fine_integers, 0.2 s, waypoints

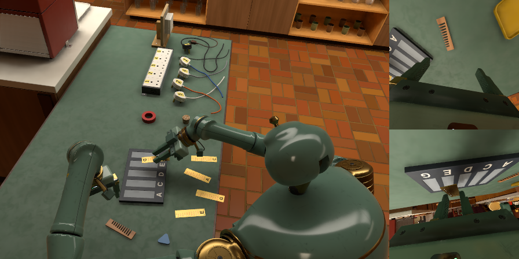R 622 141 66, 29 72 -63, -93 38 0, 26. L 511 396 117, 0 0 -100, 0 100 0, 110. Camera -59 484 963, 57 -42 -70, -54 -84 7
62187,14056,6623,-12988,19355,6234,2602,51104,39587,11742,-16,31413,19,11000

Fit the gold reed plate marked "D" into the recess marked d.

61870,15624,6267,-12664,19524,6091,2189,51094,39582,11745,-16,31412,16,11000
